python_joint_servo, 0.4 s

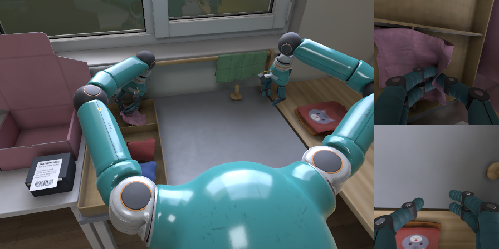R joints 131 91 -73 106 103 -97 37, 525 -305 140, 14 -1 -99, 98 16 13, 39, tips 0 -29 145, 12 27 147, -12 27 147. L joints 136 52 -97 66 -91 104 129, 650 266 77, -1 47 -88, -1 88 47, 0, tips 0 7 143, 12 -7 145, -12 -6 145. Torso joints 263. Base. Camera -224 179 721, 74 -15 -65, -20 -98 0
right.servo_j([2.284, 1.583, -1.280, 1.842, 1.802, -1.689, 0.642])
right.gripper.move(0.039)
right.move_thumb(0.000, -0.029, 0.145)
right.move_index(0.012, 0.027, 0.147)
right.move_middle(-0.012, 0.027, 0.147)
left.servo_j([2.382, 0.913, -1.690, 1.150, -1.591, 1.814, 2.249])
left.gripper.move(0.000)
left.move_thumb(0.000, 0.007, 0.143)
left.move_index(0.012, -0.007, 0.145)
left.move_middle(-0.012, -0.006, 0.145)
torso.move(0.263)
base.move(0.000, 0.000, 0.000)

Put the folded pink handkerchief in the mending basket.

right.move_thumb(0.000, -0.028, 0.145)
left.servo_j([2.366, 0.940, -1.700, 1.167, -1.610, 1.797, 2.240])
left.move_thumb(0.000, 0.000, 0.140)
left.move_index(0.012, -0.001, 0.142)
left.move_middle(-0.012, -0.001, 0.143)
